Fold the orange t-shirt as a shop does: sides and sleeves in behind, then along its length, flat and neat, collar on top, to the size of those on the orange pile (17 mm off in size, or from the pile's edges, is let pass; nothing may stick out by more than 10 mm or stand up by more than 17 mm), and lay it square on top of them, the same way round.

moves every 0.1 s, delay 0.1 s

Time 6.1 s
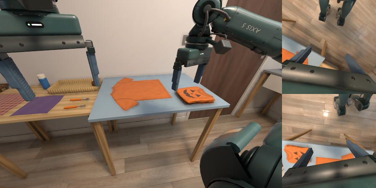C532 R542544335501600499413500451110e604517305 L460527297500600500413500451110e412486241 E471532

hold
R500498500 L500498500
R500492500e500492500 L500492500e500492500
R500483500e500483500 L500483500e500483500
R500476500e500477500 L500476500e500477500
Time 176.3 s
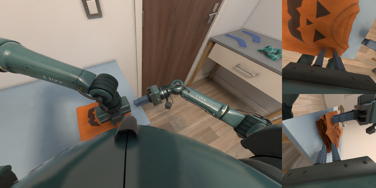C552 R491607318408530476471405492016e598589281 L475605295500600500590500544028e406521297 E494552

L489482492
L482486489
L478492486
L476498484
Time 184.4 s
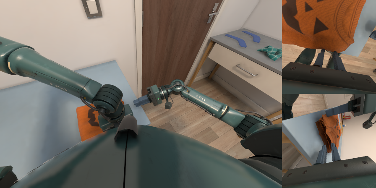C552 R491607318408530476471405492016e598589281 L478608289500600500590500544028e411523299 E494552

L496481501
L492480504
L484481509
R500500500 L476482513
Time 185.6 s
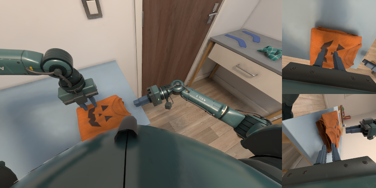C552 R491607318408530476471405492016e598589281 L442595309500600500590500544028e380518273 E494552

L485502509
L491502506
hold
hold
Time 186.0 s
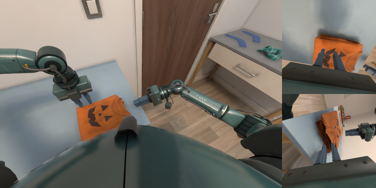C552 R491607318408530476471405492016e598589281 L438596311500600500590500544028e378519271 E494552

L500500500
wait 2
L497502501
L493504501500501500500
L489508502
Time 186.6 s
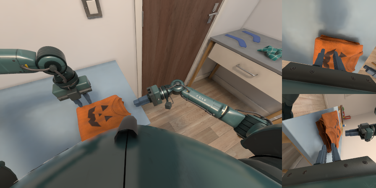C552 R491607318408530476471405492016e597589281 L436596312500600500590500543028e378520270 E494552

L488512502
L490514501
L494514500
L497512500
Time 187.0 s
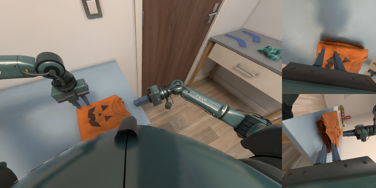C552 R491607318408530476471405492016e598589281 L432602312500600500590500543028e376523269 E494552

L499511499
L500510498
L501510498
L502508498
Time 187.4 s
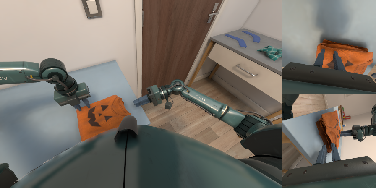C552 R491607318408530476471405492016e598589281 L432606312500600500590500543028e376524269 E494552

L501507498
L501506498
L501506498
hold
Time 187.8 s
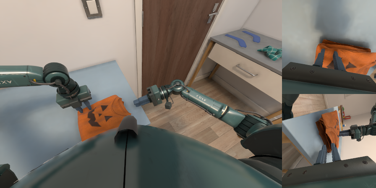C552 R491607318408530476471405492016e598589281 L433609311500600500590500543028e377526270 E494552

hold
L500498500
L500494500
L500489501
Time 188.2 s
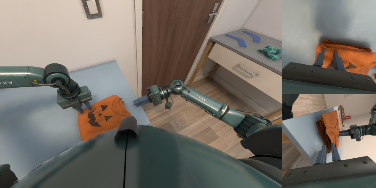C552 R491607318408530476471405492016e598589281 L433609311500600500590500543028e377526270 E494552

L502484503e501490499
L506482506
L510483511
L514488515
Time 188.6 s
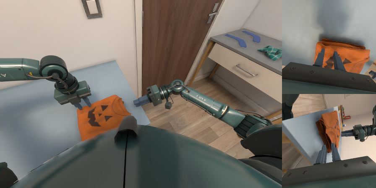C552 R491607318408530476471405492016e598589281 L435601313500600500590500543028e378522271 E494552

L516495516
L515503515
L511508513
L506512508
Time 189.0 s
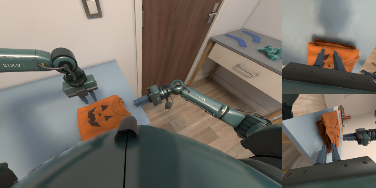C552 R491607318408530476471405492016e598589281 L440601319500600500590500543028e382521277 E494552

L503513503
L501513501
L501511499
L501509498
